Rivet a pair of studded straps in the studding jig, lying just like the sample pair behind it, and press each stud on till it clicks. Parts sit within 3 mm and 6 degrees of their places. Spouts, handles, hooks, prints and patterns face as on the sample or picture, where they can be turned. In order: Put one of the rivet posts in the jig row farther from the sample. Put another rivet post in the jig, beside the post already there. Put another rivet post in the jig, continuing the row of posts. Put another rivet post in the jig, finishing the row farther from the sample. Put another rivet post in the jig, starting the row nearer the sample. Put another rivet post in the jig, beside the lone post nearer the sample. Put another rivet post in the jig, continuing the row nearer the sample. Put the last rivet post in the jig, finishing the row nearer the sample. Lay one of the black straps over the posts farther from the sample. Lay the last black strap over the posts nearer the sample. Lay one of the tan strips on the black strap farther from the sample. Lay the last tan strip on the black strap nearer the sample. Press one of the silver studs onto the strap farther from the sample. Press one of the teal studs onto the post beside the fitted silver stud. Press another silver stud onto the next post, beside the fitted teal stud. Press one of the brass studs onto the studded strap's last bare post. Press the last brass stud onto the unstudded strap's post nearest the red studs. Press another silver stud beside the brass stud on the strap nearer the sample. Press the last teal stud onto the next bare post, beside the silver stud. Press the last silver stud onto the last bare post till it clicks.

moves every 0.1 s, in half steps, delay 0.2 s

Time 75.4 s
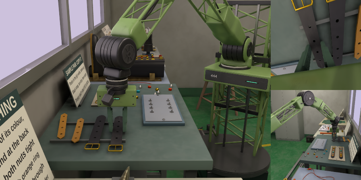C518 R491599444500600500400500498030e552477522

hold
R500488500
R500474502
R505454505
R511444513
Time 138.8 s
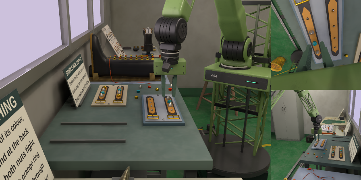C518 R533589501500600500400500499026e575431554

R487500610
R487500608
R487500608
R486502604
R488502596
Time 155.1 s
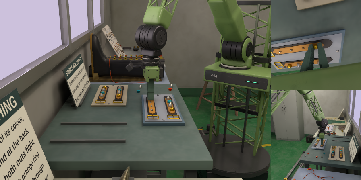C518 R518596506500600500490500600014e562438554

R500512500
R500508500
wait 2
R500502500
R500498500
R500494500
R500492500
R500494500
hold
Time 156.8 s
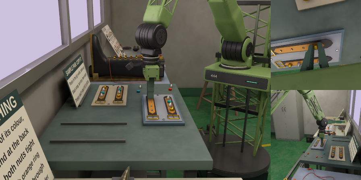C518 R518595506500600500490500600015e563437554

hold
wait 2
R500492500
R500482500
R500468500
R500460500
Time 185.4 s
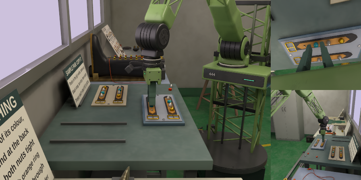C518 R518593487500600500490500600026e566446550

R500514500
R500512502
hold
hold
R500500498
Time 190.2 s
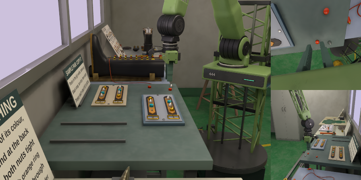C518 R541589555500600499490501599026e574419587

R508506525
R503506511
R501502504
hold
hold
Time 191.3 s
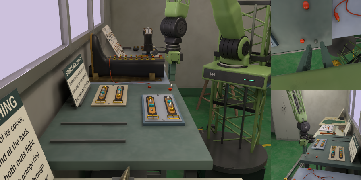C518 R544594563500600500490500600026e570421586

R502522500
R500510500
R500506500
hold
hold
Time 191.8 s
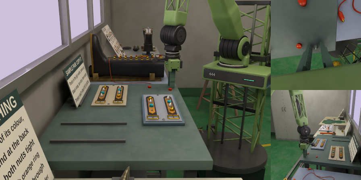C518 R544601563500600500490500600026e565425582

R500500500500500500474
hold
hold
hold
hold
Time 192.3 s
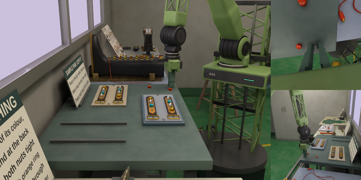C518 R544601563500600500490500600014e565425582

hold
hold
hold
R500486500
R500472500
R500450494
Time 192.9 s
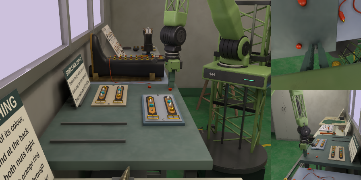C518 R544601563500600500490500600014e566425582

R494440482
R486446457
R476466430
R469486408
R465496399
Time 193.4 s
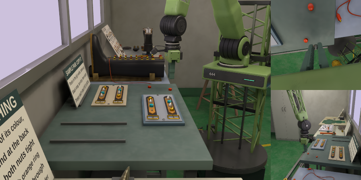C518 R541588554500600500490500600014e575418586

R465502394
R465502392
R465500392
R463502392
R465500392
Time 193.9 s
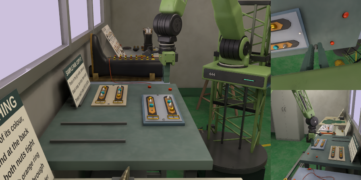C518 R533587529500600501490499600014e573426572

R465500394
R465500394
R465502394
R465502399
R468502403
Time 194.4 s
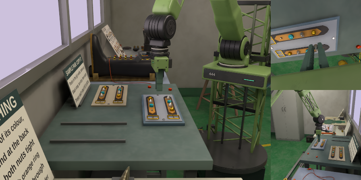C518 R523587498500600500490500600014e570437558

R475502419
R479506437
R485504459
R492506475
R497502489
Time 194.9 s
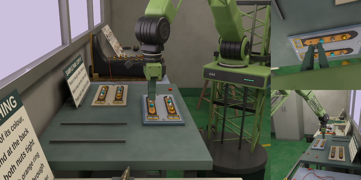C518 R517588478500600500490500600014e567447548

hold
R500500500
hold
hold
hold
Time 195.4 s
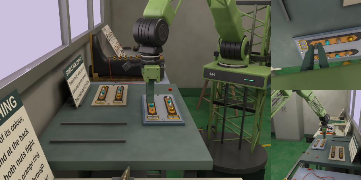C518 R516588477500600500490500600014e567448547

hold
R506510501
R510522500
R508528500
R504528501
R502524500
R500518500
R500516500
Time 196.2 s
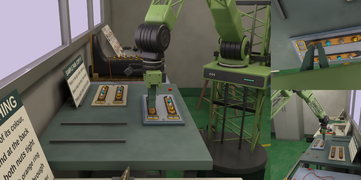C518 R518594477500600500490500600014e566451544

R500516500
R500522500
R500530500
R500534502
R500536502
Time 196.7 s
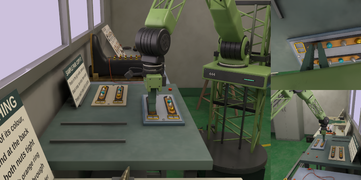C518 R518596477500600500490500599014e566452544

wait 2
R500528500
R500518500
R500512500
R500506500
R500504500
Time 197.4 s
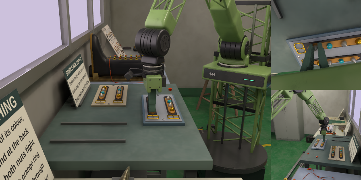C518 R518596477500600500490500600013e566452544

hold
hold
R500500500
R500496500
R500494502
R500492502
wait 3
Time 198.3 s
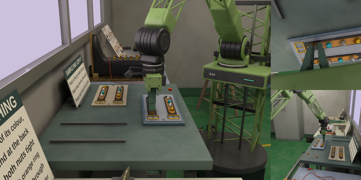C518 R518595477500600500490500600013e566451544

hold
hold
R500504498
R500506500500500500510
R500506500500500500508
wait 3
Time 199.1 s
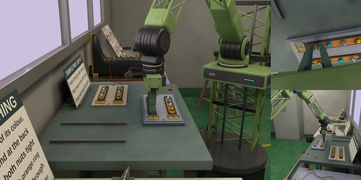C518 R518596477500600500490500600021e566451544

hold
R500488500
R500478500
R500474500
R500480500
R500488500
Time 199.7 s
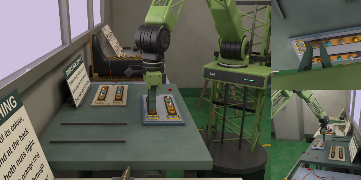C518 R518592477500600500490500600021e567449545

hold
hold
hold
R500500500500500500479
hold
hold
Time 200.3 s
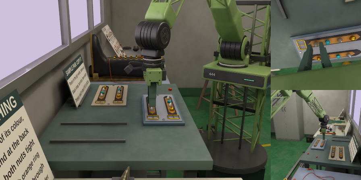C518 R518591477500600500490500600018e567449546

hold
hold
hold
R500510500
R500520500
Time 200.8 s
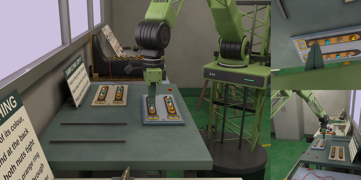C518 R518591477500600500490500600000e567449546

R500526500
R500526500
R500532500
R500538500
R500538500
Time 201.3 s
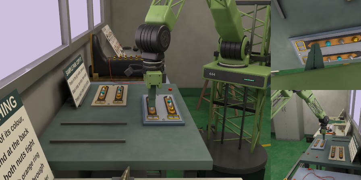C518 R518593477500600499490501600000e566450545

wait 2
R500532500
R500522500
R500510500
R500496500
R500488500
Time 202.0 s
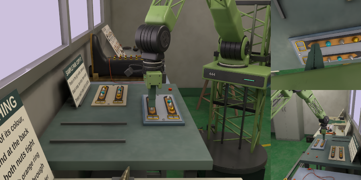C518 R518593477500600500490500600000e567450545

R500486500500500500520
R500490500
R500498500
hold
hold
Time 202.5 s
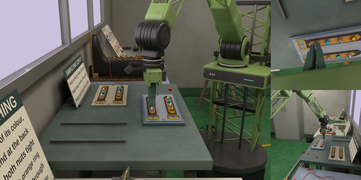C518 R518591477500600500490500600024e567449546

hold
R500502500
R500510500
R500520500
R500522500
R500518500
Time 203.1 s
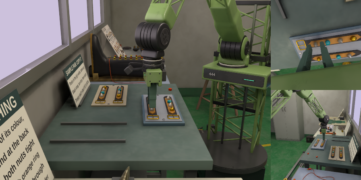C518 R518593477500600500490500600026e567450545

R500510500
hold
hold
hold
R500500500500500500474
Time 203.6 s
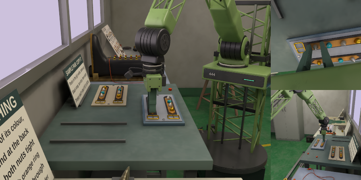C518 R518596477500600500490500600026e566451544

hold
hold
hold
hold
hold
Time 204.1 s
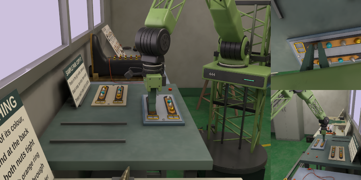C518 R518596477500600500490500600014e566451544

hold
hold
R500498500
R500494500
R500492500
R500494500
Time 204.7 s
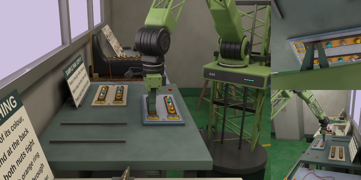C518 R518595477500600500490500600014e566451544

hold
hold
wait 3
R500502500
R500506500500500500510
R500506500500500500508
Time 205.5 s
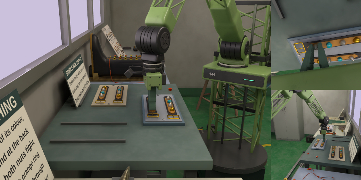C518 R518595477500600500490500600014e566451544

R500502500
hold
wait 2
R500490500
R500476500
R501454502
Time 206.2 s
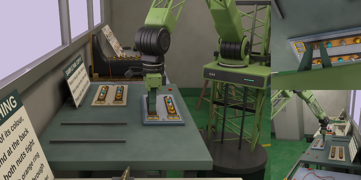C518 R518595477500600500490500600022e566451544

R505436505500500500538
R515422522
R528418538
R537428550
R539444551
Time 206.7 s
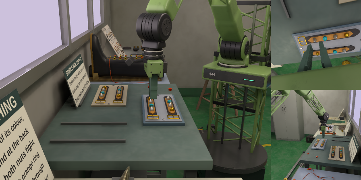C518 R521577482500600500490500600022e573439553

R534458546
R528466538
R518478525
R511488515
R504494507
